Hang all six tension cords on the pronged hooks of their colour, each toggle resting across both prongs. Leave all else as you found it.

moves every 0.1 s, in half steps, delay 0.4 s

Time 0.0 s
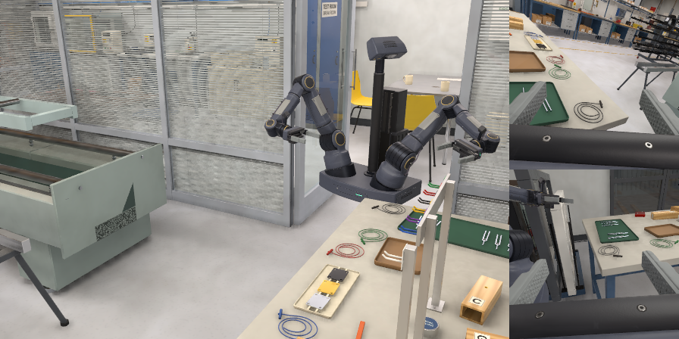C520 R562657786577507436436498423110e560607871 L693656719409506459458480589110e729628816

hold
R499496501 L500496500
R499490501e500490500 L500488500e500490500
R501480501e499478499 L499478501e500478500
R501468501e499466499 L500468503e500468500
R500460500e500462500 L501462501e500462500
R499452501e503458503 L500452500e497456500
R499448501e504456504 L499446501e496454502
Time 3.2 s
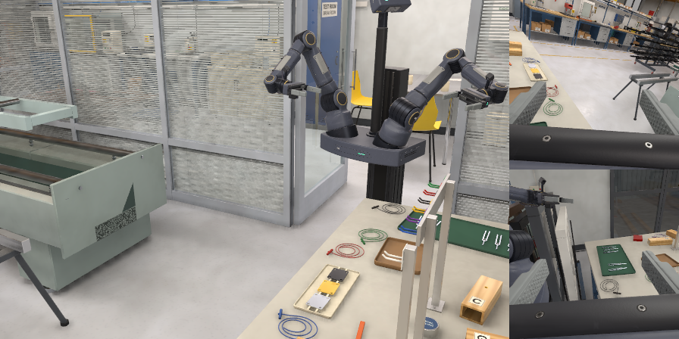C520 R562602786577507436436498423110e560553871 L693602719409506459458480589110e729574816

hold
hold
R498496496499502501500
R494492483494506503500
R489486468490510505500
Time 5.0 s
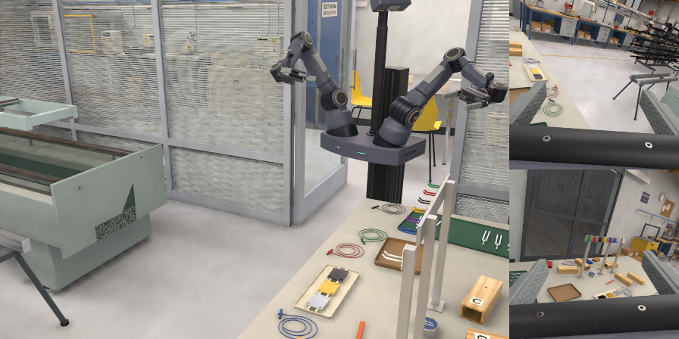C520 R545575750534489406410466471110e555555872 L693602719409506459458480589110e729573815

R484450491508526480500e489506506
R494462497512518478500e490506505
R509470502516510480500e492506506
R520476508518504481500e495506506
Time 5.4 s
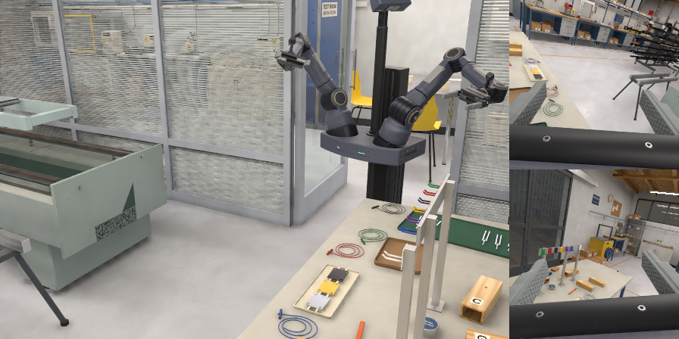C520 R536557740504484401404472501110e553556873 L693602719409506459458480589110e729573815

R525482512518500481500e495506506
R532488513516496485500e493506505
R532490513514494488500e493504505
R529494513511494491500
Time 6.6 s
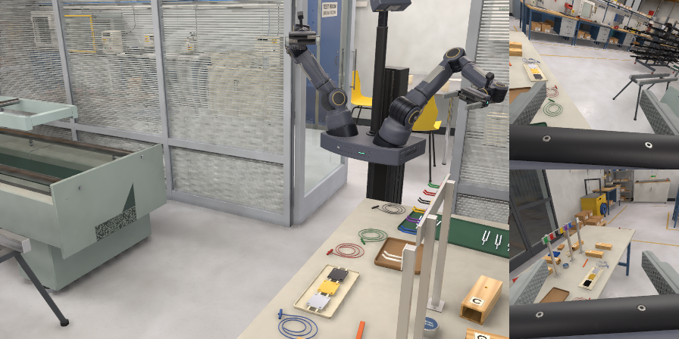C520 R545545742493512401400500507110e549559876 L693602719409506459458480589110e729573816

L500496500499500499500
R499500501 L500492494497498497500
L498488490497496494500
L498484487495494493500
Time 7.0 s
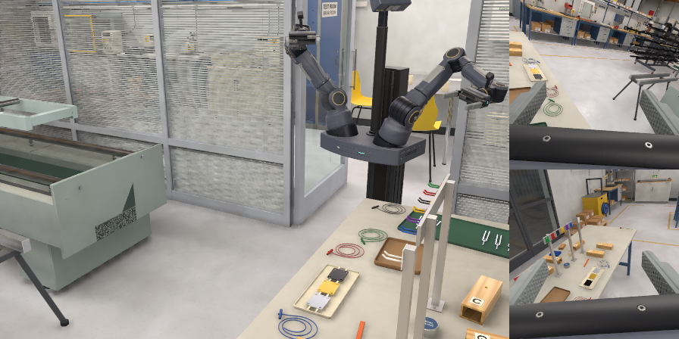C520 R545545742494513401400500506110e548560875 L693602719409506459458480589110e729573816

L496478483494492492500
L496472478491490489500
L493468475490488488500
L492464471488486486500
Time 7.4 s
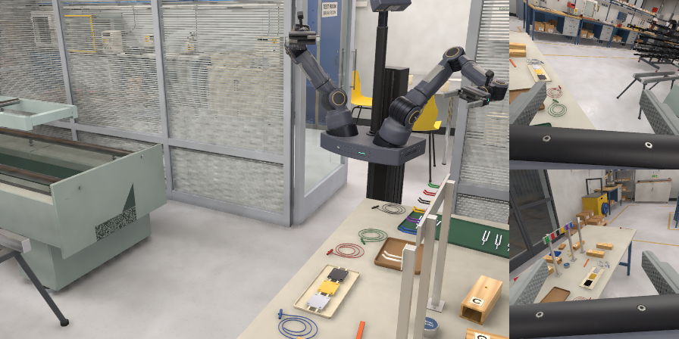C520 R545545742494512401400500506110e548560875 L693600717411509456455484588110e728571815

L489458468487486485500
L486454465485486484500
L481450461484486485500
L478446458482484484500
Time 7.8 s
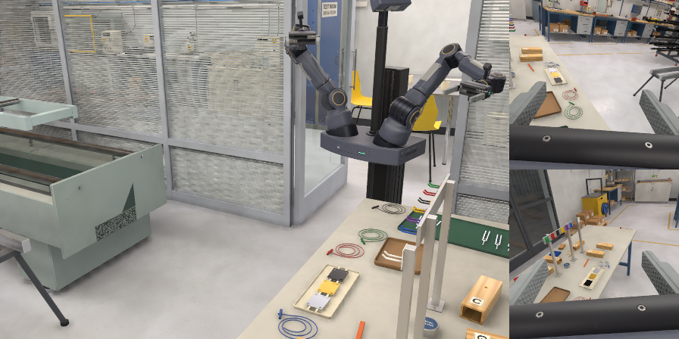C520 R545545742494512401400500506110e548560875 L692594712415513449448493585110e725568816

L474444457484484482500e464472494
L468440455482484481500e460468490
L460440452481484482500e460472488
L456442454481484485500e463474487
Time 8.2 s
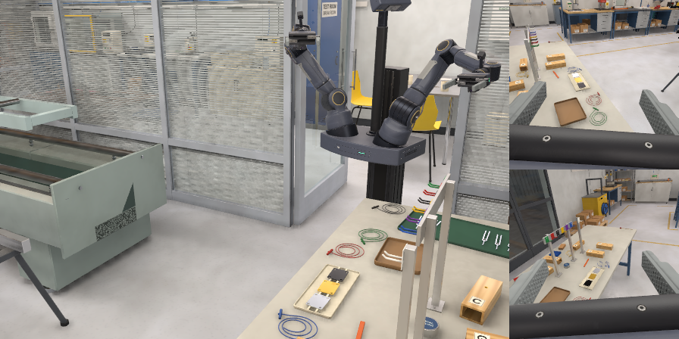C520 R545545742494512401400500506110e548560875 L688583702424517437438512578110e718562815

L450442451481484485500e461474483
L444444451481484485500e462474479
L437448450481484485500e461476475
L434452450482486487500e462478470
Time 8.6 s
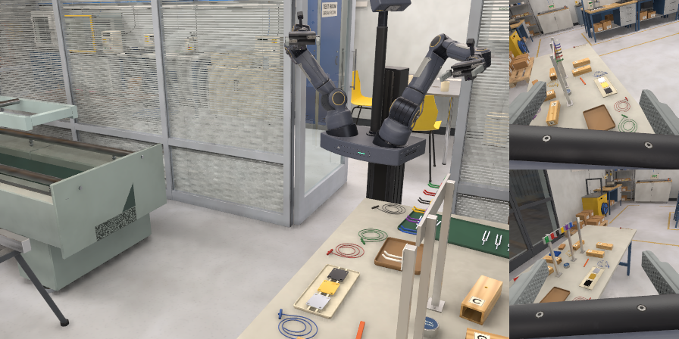C520 R545545742494512401400500506110e548560875 L681571693433518428433528569110e711557813

L430460452484486491500e463480466
L429466453486486492500e465482465
L429472456487488493500e469484460
L427478458489488498500e470486456
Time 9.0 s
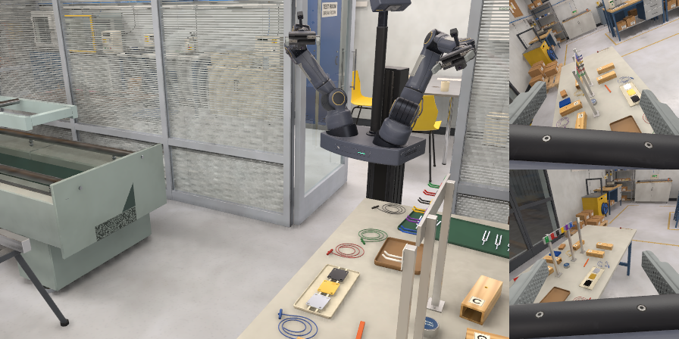C520 R545545742494512401400500506110e548560875 L668560681445515418430545556110e703551809

L432488459492486500500e474490454
L435494462493486502500e477494451
L440498464494486503500e482498451
L448504468497486506500e487500450
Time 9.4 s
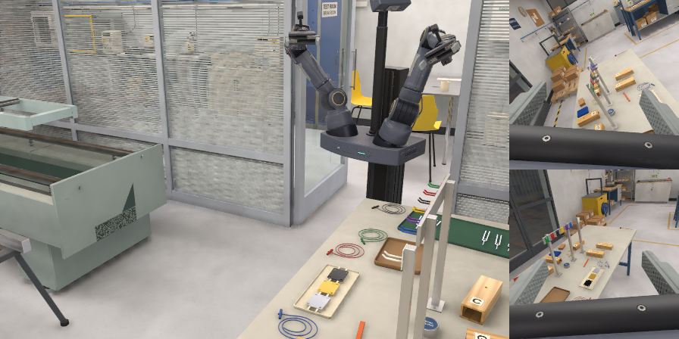C520 R545545742494512401400500506110e548560875 L650553669455509411428554542110e693547798

L453506471499486507500e491502448
L462512473502486510500e494506448
L471516476505484513500e498508449
L481516480508482512500
